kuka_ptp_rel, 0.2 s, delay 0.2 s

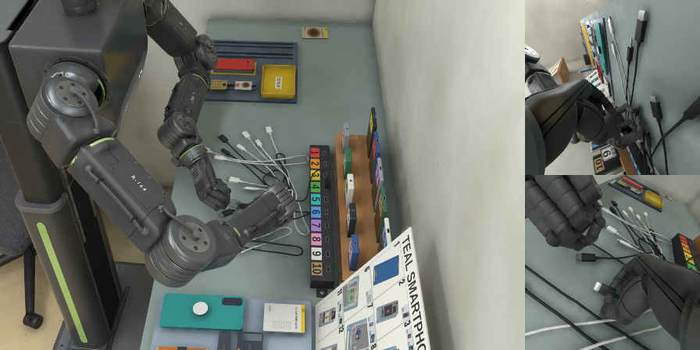R joints 58 37 -95 94 95 -52 -36, 370 -67 2, -31 -12 -94, 1 99 -13, 4, tips 14 26 91, 15 47 91, 6 37 56, -9 35 50, -18 34 46. L joints 23 31 -88 126 -27 -55 -7, 323 -48 62, 81 -2 -58, 3 100 1, 0, tips 14 -34 91, 16 -44 92, 5 -37 62, -8 -34 56, -17 -33 50. Torso joints 794. Base. Camera 492 -991 1109, -7 70 -71, 99 11 0

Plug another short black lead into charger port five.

R: PTP_REL {A1 0.42, A2 -0.60, A3 -0.46, A4 0.00, A5 -0.83, A6 -0.93, A7 0.98}
R: GRIP(0.0)
L: PTP_REL {A1 0.38, A2 -0.99, A3 0.51, A4 -3.06, A5 0.21, A6 2.06, A7 0.48}
L: SET_middle({middle_x 0.0, middle_y -0.1, middle_z -1.6})
L: SET_little({little_x -0.2, little_y 0.0, little_z -0.9})
